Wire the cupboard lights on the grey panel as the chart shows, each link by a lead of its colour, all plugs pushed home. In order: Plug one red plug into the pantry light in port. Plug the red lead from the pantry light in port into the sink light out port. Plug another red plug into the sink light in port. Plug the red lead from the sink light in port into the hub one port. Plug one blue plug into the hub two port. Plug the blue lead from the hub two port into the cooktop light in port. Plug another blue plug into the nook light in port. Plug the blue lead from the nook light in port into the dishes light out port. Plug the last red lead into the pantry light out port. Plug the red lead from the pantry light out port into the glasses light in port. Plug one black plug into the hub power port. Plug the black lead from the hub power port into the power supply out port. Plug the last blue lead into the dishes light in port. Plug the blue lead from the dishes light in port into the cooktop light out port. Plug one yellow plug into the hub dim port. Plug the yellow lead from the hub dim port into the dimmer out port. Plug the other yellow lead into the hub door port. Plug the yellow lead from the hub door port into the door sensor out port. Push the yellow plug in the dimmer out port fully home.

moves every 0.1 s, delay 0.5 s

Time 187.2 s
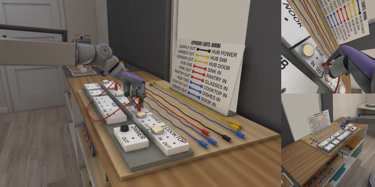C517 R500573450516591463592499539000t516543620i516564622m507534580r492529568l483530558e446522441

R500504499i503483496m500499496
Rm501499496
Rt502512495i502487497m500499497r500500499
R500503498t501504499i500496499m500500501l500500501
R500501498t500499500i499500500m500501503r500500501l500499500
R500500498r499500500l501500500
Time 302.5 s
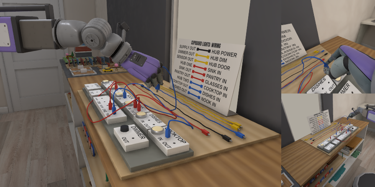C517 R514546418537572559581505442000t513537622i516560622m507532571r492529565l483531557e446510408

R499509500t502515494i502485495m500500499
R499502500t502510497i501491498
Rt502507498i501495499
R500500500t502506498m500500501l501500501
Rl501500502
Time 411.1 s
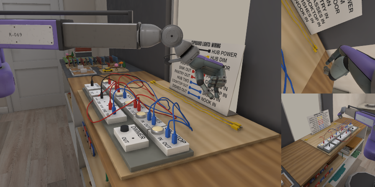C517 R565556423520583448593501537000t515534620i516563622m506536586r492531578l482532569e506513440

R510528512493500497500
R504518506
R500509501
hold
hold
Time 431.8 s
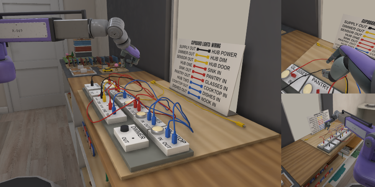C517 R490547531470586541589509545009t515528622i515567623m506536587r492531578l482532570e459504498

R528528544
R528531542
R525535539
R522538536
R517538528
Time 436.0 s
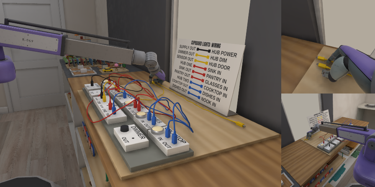C517 R523585584467579551590510543010t515528622i515569623m506536587r492531578l482532570e491539539

Rt500504500i501494499
Rt500504500i500495500
Rt500504500i500499500
Rt500505500
Rt500501499i500497499
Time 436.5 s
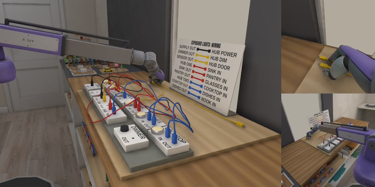C517 R522585585467579551590510543002t515535622i515567623m506536587r492531578l482532570e491539540

Ri500495499
Ri500497499
Ri499504500
Rt500508498i500498500m500500498r500500499l501500499
Rt501513495i501491498m500498496r500499496l501499496
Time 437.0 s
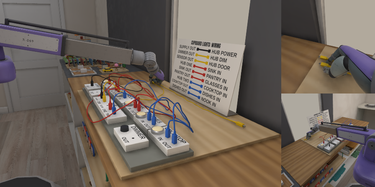C517 R522585585466579551590511543000t515539623i516564623m506536587r492531578l482532570e491539540

Rt502516493i502486497m500498496l502499496
Rt501514494m500498496r500499496l502499496
Rm500498496r500499496l502500496
Ri502486496m500498496r500499496l501499496
Rm500498496r500499496l501499496
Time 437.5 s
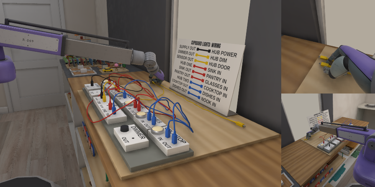C517 R522585585466579551590511543000t516540622i516564622m506536586r492531578l482532570e491539540

Rm500498496r500499496l500499496
Rm501498496r500499496
Rm501499496r500499496l500500498
R499500500m501499496r500499496l500501498
hold
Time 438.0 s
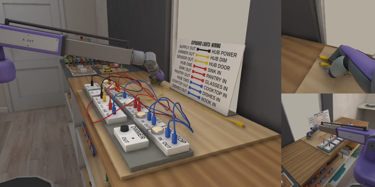C517 R522585585466579551590511543000t516541621i516563622m506535583r492530572l484531563e491539540

Ri501487497m500499496r500500497
hold
Rm500499496l501500500
R499501499m500499496r499501498
R499499499
R499493499m500499496
R499484498i502486496m500499496
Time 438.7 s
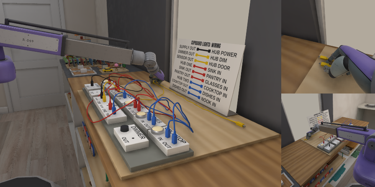C517 R522585585466579551590511543000t516541621i516563622m507534578r492528565l483531557e491539540

R498469491498500499500t501508497i501491498m500499496r500500498
R496458481496500498500t501504498i501496499
R494454466493500496500m500500499r500501499l500500501
R492458454490499494500t501506498i501494499
R491462446488499493500t501508497i501492498
R491466443488499493500t501509497i501490498r500500498
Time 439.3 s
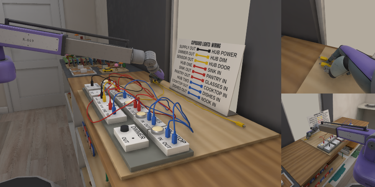C517 R522581585466579550590511543000t515541621i516563622m507533572r492529565l483531557e490534539

R491468440488499493500t501511496i501488497
R490470440487499493500t502512495i502487497m500500499l501500500
R490472439486499492500t501513494i502486496
R490473437486499491500
R490476438487499492500
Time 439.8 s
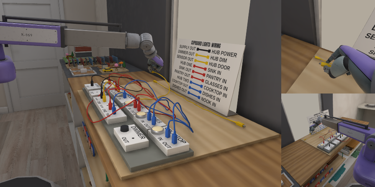C517 R519561564474589537590509542000t516541621i516564622m507533571r492529564l483531557e482512525

R489478435486499492500
R490479435486499491500
R490481435486499491500
R489484435486499491500
R489487434485499491500
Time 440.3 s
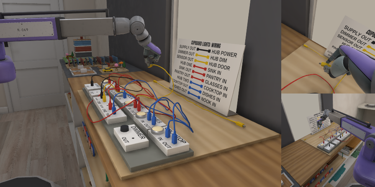C517 R514547533487598517591505541000t515542621i516563622m507533570r492529564l483531557e471497507

R489489434485498491500
R490491434485498490500
R489495433486499490500
R489497432485499490500
R489499433485498491500
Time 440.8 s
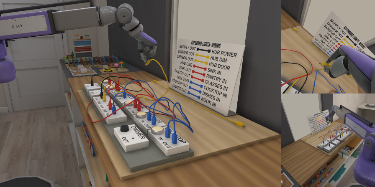C517 R509538499502600493591501542000t515542621i516563622m507533570r492529564l483531557e459490489

R489500434486498491500
R489501434486499490500
R489502433486499490500
R490504434486498490500t502511496i502488497
R490507435486498490500t502512495i502486497
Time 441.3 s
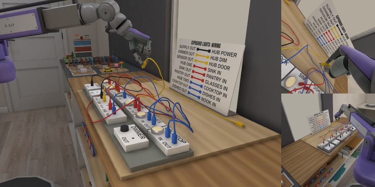C517 R505535465519593470590497544000t515542621i516563622m507533570r492529564l483531557e447491469

R490510437486499490500
R490515439487499491500
R491521442488498492500t502513495
R491528447488498492500
R493541462491499494500t502512495i502489497
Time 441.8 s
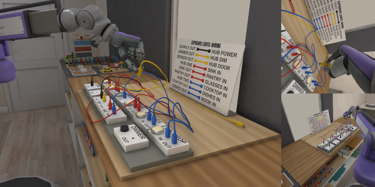C517 R500536430535580450587493549000t515541621i516563622m507533570r492529564l483531557e436498448

R496551478495500497500t502511496i501491498
R498551492498500499500t503512495i502489497
R499545498t502511496i501490498
R499529501t502512495i502488497
R500515501t501510496i501490497
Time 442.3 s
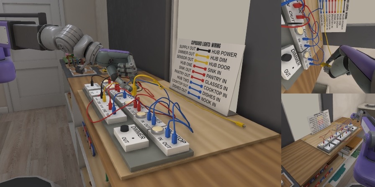C517 R496546401547562437584491553000t515541622i516562622m507533570r492529564l483531557e429515430

R499505501t501505498i501495499
Rt500504499m500500501l501500501
Rm500500502r499500500l501500502
hold
R500499501i500495499
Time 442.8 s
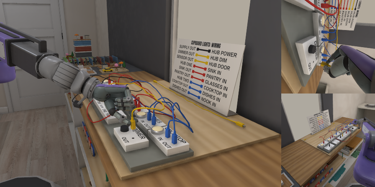C517 R495567397548559435584491553000t516541621i516563622m507533570r492529564l483531557e429532428

hold
R500499501
R500499502
hold
R500499502
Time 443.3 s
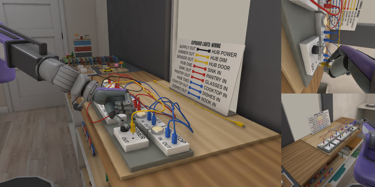C517 R495568397548559435584491553000t516540622i516564622m507533572r492529565l483530557e429532428

hold
hold
hold
R499503500t501507497i501494499
R498506499
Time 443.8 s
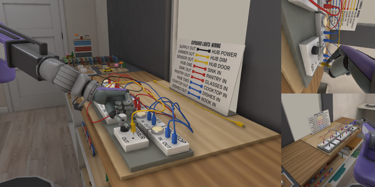C517 R495568397548559435584491553000t516540622i516564622m507533572r492529565l483530558e429532428

R498506499m500500499
R499505500i501492499r500500498l501500500
R499505501
R499504501t500507498i501491498
R500503501
R500502500501500501500t501510497
R502501500506499506500t502512496i502490498m500500499
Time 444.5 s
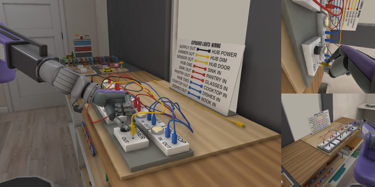C517 R495570397548559435584491553000t516541622i516564622m507533571r492529565l483530557e429534428

R503499500513499511500t503514495i502487497
R504498499518499516500t503514494i502484496
R504497498520499519500t504516493i502482495
R503497497519499519500t505518492i503481495
R502498497517499517500
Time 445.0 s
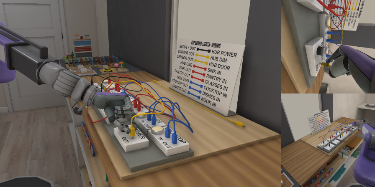C517 R495571397547560436584491553000t514541622i516563622m507533571r492529564l483530557e430534427

R500499498511500511500
hold
Rt503522490i503481494
hold
hold
